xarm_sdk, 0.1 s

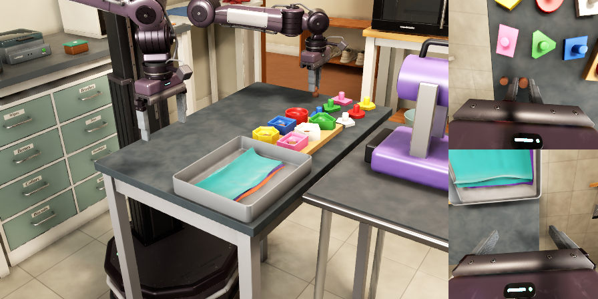R 417 -196 135, 0 0 -100, 26 -97 0, 110. L 318 414 55, -1 0 -100, 25 -97 0, 21. Base. Camera 1307 -673 570, -72 52 -45, 60 80 -5
right.set_servo_cartesian([417.2, -196.4, 135.5, -180.0, 0.1, 14.8])
right.set_gripper_position(847)
left.set_servo_cartesian([318.1, 413.6, 55.4, -179.8, 0.5, 14.7])
left.set_gripper_position(159)
base.move(0.0, 0.0, 0.0)

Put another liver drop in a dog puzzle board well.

right.set_servo_cartesian([417.2, -196.5, 135.4, -179.9, 0.1, 14.8])
left.set_servo_cartesian([320.2, 408.7, 65.9, -179.8, 0.5, 14.7])
left.set_gripper_position(150)
